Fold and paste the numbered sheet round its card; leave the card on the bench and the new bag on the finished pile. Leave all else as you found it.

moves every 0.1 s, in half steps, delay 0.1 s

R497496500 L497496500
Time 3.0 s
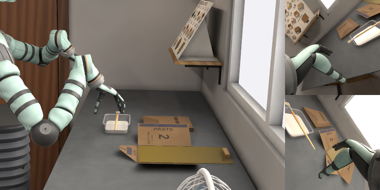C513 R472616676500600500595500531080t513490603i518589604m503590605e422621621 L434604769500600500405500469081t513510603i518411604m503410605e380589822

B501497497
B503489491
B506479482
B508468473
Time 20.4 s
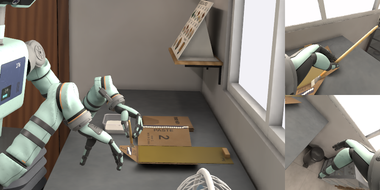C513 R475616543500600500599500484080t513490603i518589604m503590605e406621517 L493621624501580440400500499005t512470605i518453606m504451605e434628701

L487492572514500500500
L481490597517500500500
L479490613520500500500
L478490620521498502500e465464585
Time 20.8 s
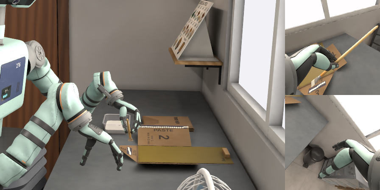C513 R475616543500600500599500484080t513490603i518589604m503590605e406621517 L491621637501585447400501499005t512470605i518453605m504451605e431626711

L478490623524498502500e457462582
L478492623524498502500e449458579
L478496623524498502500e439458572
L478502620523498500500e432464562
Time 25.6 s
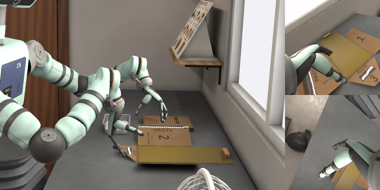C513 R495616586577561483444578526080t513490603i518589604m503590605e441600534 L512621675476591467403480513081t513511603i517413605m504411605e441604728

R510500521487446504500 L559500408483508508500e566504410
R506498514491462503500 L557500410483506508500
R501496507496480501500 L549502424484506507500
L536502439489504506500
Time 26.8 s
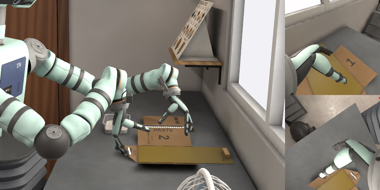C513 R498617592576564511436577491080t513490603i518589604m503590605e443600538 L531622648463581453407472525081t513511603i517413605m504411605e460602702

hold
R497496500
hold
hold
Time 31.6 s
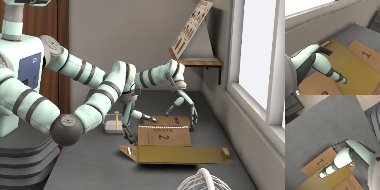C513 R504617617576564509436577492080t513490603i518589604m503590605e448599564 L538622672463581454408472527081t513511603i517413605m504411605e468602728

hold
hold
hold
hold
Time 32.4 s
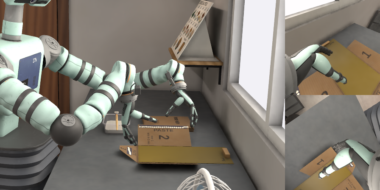C513 R504617617576564509436577492080t513490603i518589604m503590605e448599564 L538622672463581454408472527081t513511603i517413605m504411605e468602728

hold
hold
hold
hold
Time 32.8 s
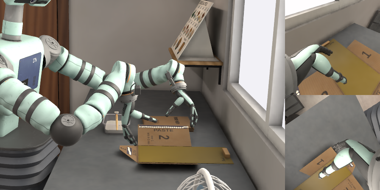C513 R504617617576564509436577492080t513490603i518589604m503590605e448599564 L538622672463581454408472527081t513511603i517413605m504411605e468602728

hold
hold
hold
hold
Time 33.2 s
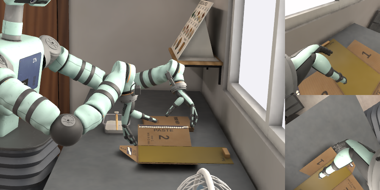C513 R504617617576564509436577492080t513490603i518589604m503590605e448599564 L538622672463581454408472527081t513511603i517413605m504411605e468602728

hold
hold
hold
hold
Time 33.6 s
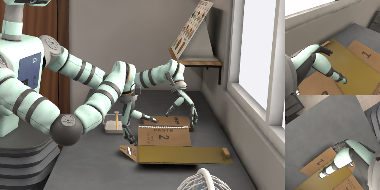C513 R504617617576564509436577492080t513490603i518589604m503590605e448599564 L538622672463581454408472527081t513511603i517413605m504411605e468602728

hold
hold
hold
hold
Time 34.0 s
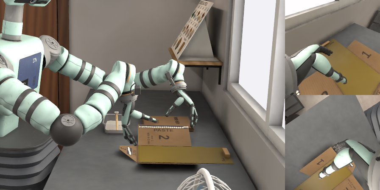C513 R504617617576564509436577492080t513490603i518589604m503590605e448599564 L538622672463581454408472527081t513511603i517413605m504411605e468602728

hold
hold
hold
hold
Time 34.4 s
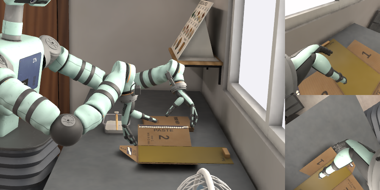C513 R504617617576564509436577492080t513490603i518589604m503590605e448599564 L538622672463581454408472527081t513511603i517413605m504411605e468602728

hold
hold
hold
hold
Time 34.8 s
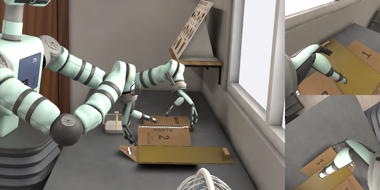C513 R504617617576564509436577492080t513490603i518589604m503590605e448599564 L538622672463581454408472527081t513511603i517413605m504411605e468602728

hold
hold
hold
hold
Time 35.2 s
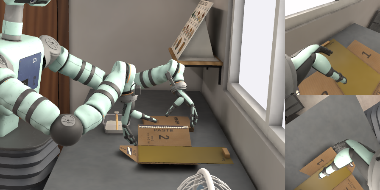C513 R504617617576564509436577492080t513490603i518589604m503590605e448599564 L538622672463581454408472527081t513511603i517413605m504411605e468602728

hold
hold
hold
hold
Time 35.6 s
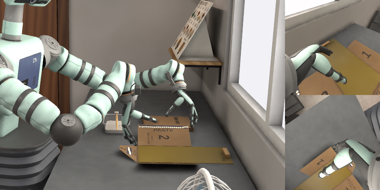C513 R504617617576564509436577492080t513490603i518589604m503590605e448599564 L538622672463581454408472527081t513511603i517413605m504411605e468602728

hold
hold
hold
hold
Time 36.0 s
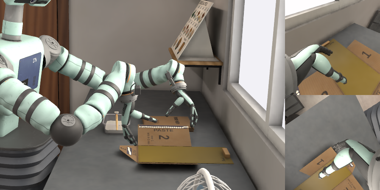C513 R504617617576564509436577492080t513490603i518589604m503590605e448599564 L538622672463581454408472527081t513511603i517413605m504411605e468602728

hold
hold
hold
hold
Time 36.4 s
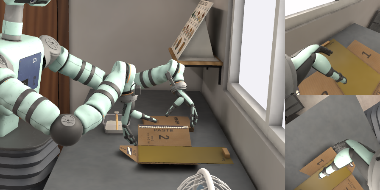C513 R504617617576564509436577492080t513490603i518589604m503590605e448599564 L538622672463581454408472527081t513511603i517413605m504411605e468602728

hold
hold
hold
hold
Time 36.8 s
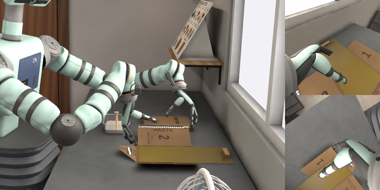C513 R504617617576564509436577492080t513490603i518589604m503590605e448599564 L538622672463581454408472527081t513511603i517413605m504411605e468602728

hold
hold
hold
R497520497 L496524499
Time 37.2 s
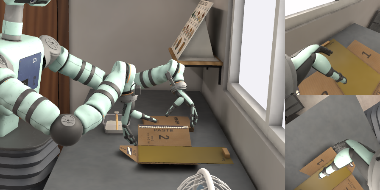C513 R504617617576564509436577492080t513490603i518589604m503590605e448599564 L538622672463581454408472527081t513511603i517413605m504411605e468602728

R497546497 L497550497
R494558500500502497500 L497560494
R493558501 L496562496
R491550503501500496500e467550518 L496552496
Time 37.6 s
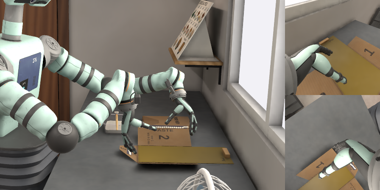C513 R504626617576564509437577493080t513490603i518589604m503590605e444607566 L538631672462580454408472527081t513511603i517413605m504411605e466606727

R491538506500500494500 L496540496
R493520504 L496532496
L496526496
L496514499
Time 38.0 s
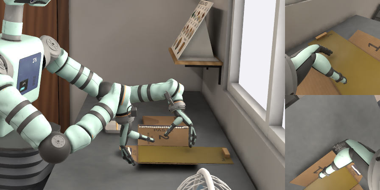C513 R503634618578562509439579493080t513490603i518589604m503590605e439614568 L538642671462580454408472527081t513511603i517413605m504411605e464610725

hold
Lm499499500
hold
hold
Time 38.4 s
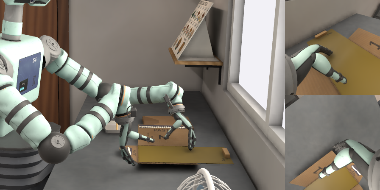C513 R503635618578562509439579493080t513490603i518589604m503590605e439615568 L538644671463581454408473527081t513511603i517413605m505411605e464610724

Lm498499500
hold
hold
Lm498499500
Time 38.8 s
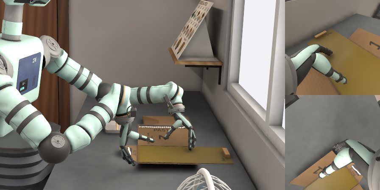C513 R503635618578562509439579493080t513490603i518589604m503590605e439614568 L538643671463581454408473527081t513511603i517413605m504411605e464610724

R499498501
hold
Lm498499500
hold
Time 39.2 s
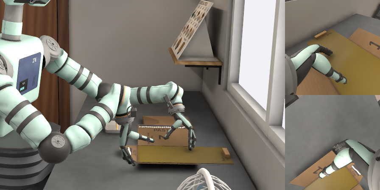C513 R503635618578562509439579493080t513490603i518589604m503590605e439615569 L538643671463581454408473527081t513511603i517413605m504411605e464610724

hold
Lm497499500
hold
hold
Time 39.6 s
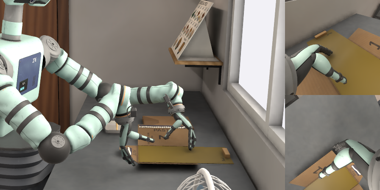C513 R503635618578562509439579493080t513490603i518589604m503590605e439615569 L538643671463581454408473527081t513511603i517413605m504411605e464610724

L497500500
hold
Lm498498500
hold
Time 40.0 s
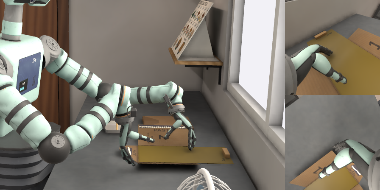C513 R503635618578562509439579493080t513490603i518589604m503590605e439615569 L538643671463581454408473527081t513511603i517413605m503411605e464610724

hold
hold
hold
hold
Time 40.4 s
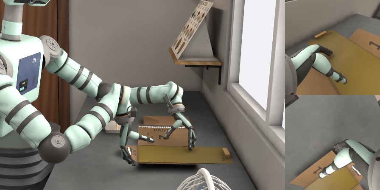C513 R503635618578562509439579493080t513490603i518589604m503590605e439615569 L538643671463581454408473527081t513511603i517413605m503410605e464610724

hold
hold
R513510502
R528518506
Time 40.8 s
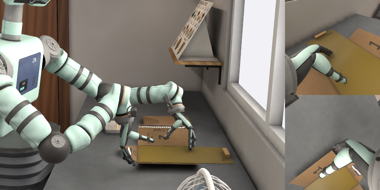C513 R503635618578562509439579493080t513490603i518589604m503590605e439615569 L538643671463581454407473527081t513511603i517413605m503411605e464610724

R534498512501498501500
R531470520500496503500
R524452533499496507500 L497502500
R517446548498494513500
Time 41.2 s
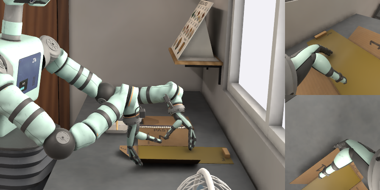C513 R510635621577563510438578492080t513490603i518589604m503590605e443612573 L538643671463581454407473527081t513511603i517413605m503411605e464610724

R519458562497494514500e548438551
R525482571498492516500e546432558
R529508564497492517500e535442564
R531530548498494516500e519462571
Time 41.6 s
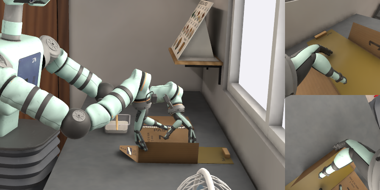C513 R515627634569571512430570487080t513490603i518589604m504590605e453598584 L538643671463581454407473527081t513511603i517413605m503411605e464610724

R520544526498494513500 Lm498498500
R508548506499494510500
R501540493
R501528490
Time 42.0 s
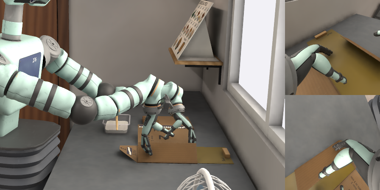C513 R520635641561578513424563483080t513490603i518589604m504590605e456593596 L538644671463581454407473527081t513511603i517413605m504411605e464610724

R500514492500500500500 Lm498497500
hold
R499498499
hold
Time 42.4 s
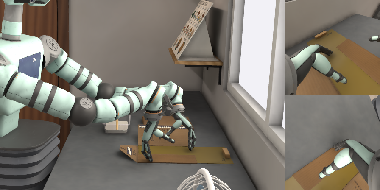C513 R520640639560579514423562482080t513490603i518589604m503589605e455595596 L538643671463581454407473527081t513511603i517413605m504410605e464610724

Lm497498500
Rm500501500
hold
Rm500502500
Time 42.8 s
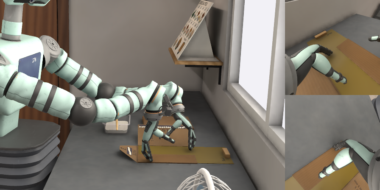C513 R520640639560579514423561482080t513490603i518589604m503589605e455595596 L538643671463581454407473527081t513511603i517413605m504410605e464610724

hold
hold
hold
hold
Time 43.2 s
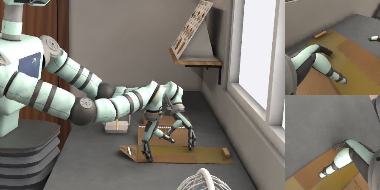C513 R520640639560579514423561482080t513490603i518589604m503589605e455595596 L538643671463581454407473527081t513511603i517413605m504410605e464610724

hold
hold
Rm500502500 Lm497497499
hold
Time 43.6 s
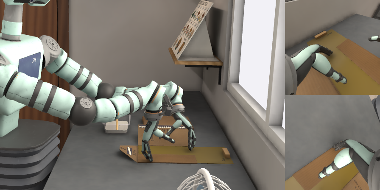C513 R520640639560579514423561482080t513490603i518589604m503589605e455595596 L538643671463581454407473527081t513511603i517413605m504410605e464610724

Rm500503500
hold
hold
Rm501503499
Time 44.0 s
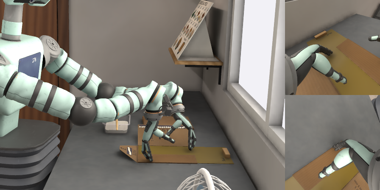C513 R520640639560579514423561482080t513490603i518589604m503589606e455595596 L537644671463581454407473527081t513511603i517413605m503410605e464610724

Lm497498500
L499500499501500501500
hold
hold
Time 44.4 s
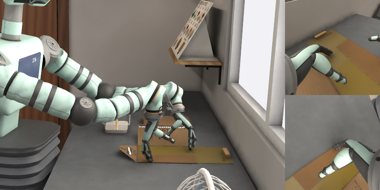C513 R520640639560579514423561483080t513490603i518589604m504589605e455595596 L538643671463581454407473527081t513511603i517413605m503410605e464610724

hold
hold
hold
Rm500503500 Lm498497500
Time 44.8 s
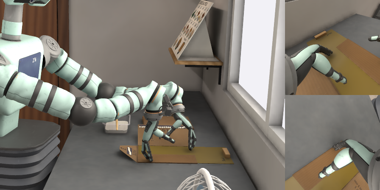C513 R520640639560579514423561483080t513490603i518589604m504590605e455595596 L538643671463581454407473527081t513511603i517413605m503411605e464610724

hold
hold
Rm499503499 Lm498497500
hold
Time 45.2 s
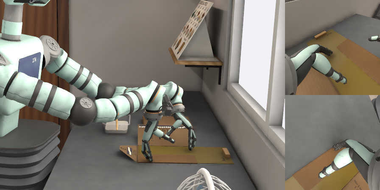C513 R520640639560579514423561482080t513490603i518589604m504589605e455595596 L538643671463581454407473527081t513511603i517413605m503410605e464610724

hold
L497502500m498497500
L497498500
L497474503506488509500
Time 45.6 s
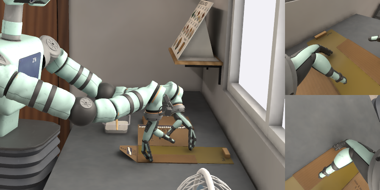C513 R520640639560579514423562482080t513490603i518589604m503590605e455595596 L538643671463581454407474527081t513511603i517413605m503411605e464610724

L500446508511472514500
Rm500503500 L503434525514462520500m501501500
L504438547513456524500m502502500
L505452565511452528500m502502500
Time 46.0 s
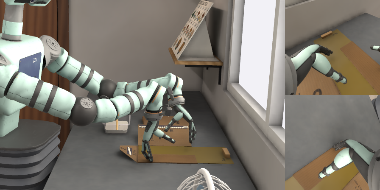C513 R520640639560579514423561482080t513490603i518589604m503590605e455595596 L538635674464581453407464508081t513511603i517413605m502408605e466606728

Rm500503500 L508462576508452531500
L508468582507454530500
L508470582507454530500
L505474585508454528500
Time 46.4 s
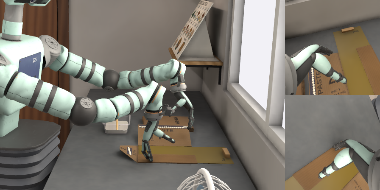C513 R520640639560579514423561482080t513490603i518589604m504590605e455595596 L540626690465576445421445474081t513511603i517413605m503410605e468597734

L501482592507458527500
L495504592504472518500
L490530583503486509500e487508518
L491550551
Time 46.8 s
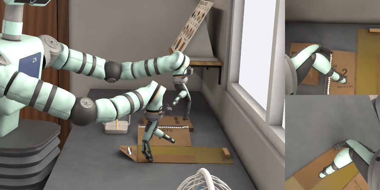C513 R520640639560579514423561482080t513490603i518589604m503590605e455595596 L541624709468572438444433451081t513511603i517413605m504410605e469590740

L494560511
Rm499503500 L497550475
L498528452
L496486445503506497500
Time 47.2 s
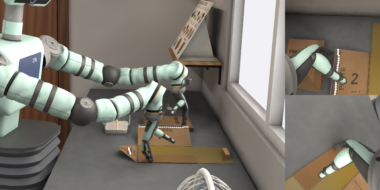C513 R520640639560579514423561482080t513490603i518589604m504590605e455595596 L540636714468572438446433450081t513511603i517413605m504410605e467595740

L493446448504512493500
L489418446506522486500i501498499
L485404442506532480500
L482412433504540476500
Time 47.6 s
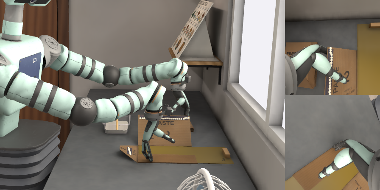C513 R520640639560579514423561482080t513490603i518589604m503590606e455595596 L539628703467576443437438453081t513511603i517413605m504410605e468594738

L479432425502548473500i500497499
L478454418497550469500
L475474415493550467500e499534473
Rm500503499 L472496409489548466500e490552467
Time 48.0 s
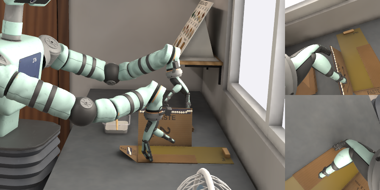C513 R520640639560579514423561482080t513490603i518589604m503590606e455595596 L535613687467584456414455478081t513511603i518412605m504410605e469593737

L468516405486542466500e479566467
L461536406483530466500
L457554413480518469500
L454566425482510473500
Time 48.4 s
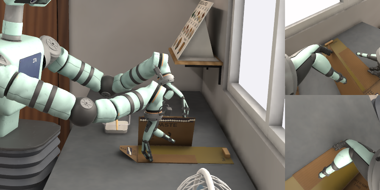C513 R520640639560579514423561482080t513490603i518589604m503590605e455595596 L529617667477587457403479510081t513511603i518411604m504410605e465606731

L454572436486502477500
L458570446489498480500
L465568456490496484500
L473564467494494489500
